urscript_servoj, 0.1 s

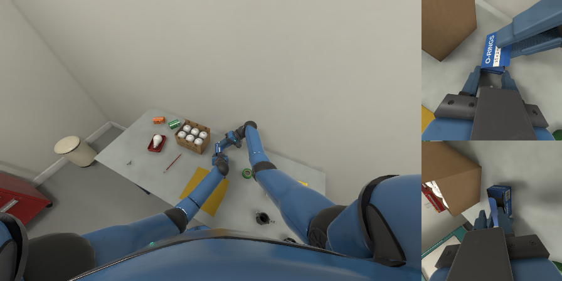R joints 7 34 49 43 -91 -6, 617 -124 67, -3 70 -72, -6 -72 -69, 27. L joints -43 16 69 -36 -50 53, 569 -102 20, 73 -6 -68, -8 -100 0, 49. Torso joints 765. Base. Camera 103 -7 832, 59 -5 -80, -9 -100 0
servoj([0.1171, 0.6011, 0.8547, 0.7587, -1.5945, -0.1062]) # right
rq_move(183) # right
servoj([-0.7504, 0.2746, 1.1989, -0.6305, -0.8788, 0.9290]) # left
rq_move(122) # left
set_torso([0.765])
set_base([0.000, 0.000, 0.0000])

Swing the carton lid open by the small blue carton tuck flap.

servoj([0.1106, 0.5955, 0.8911, 0.7621, -1.6142, -0.0796]) # right
servoj([-0.7500, 0.2758, 1.1968, -0.6295, -0.8785, 0.9282]) # left
rq_move(138) # left
set_base([0.000, 0.000, -0.0001])
